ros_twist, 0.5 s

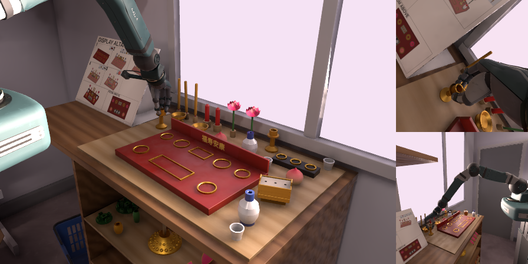R 731 98 77, 0 0 -100, 99 12 0, 21, tips 15 24 124, 24 59 125, 6 61 125. Base. Camera -196 -553 509, 80 43 -42, 48 -88 1

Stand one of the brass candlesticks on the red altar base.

twist: {linear: {x: 0.000, y: 0.000, z: 0.044}, angular: {x: 0.00, y: 0.00, z: 0.00}}
gripper: {position: 0.003}
thumb: {thumb_x: -0.002, thumb_y: -0.002, thumb_z: 0.001}
index: {index_x: 0.000, index_y: -0.003, index_z: -0.001}
middle: {middle_x: 0.000, middle_y: 0.000, middle_z: 0.000}
cmd_vel: {linear: {x: 0.000, y: 0.000}, angular: {z: 0.000}}
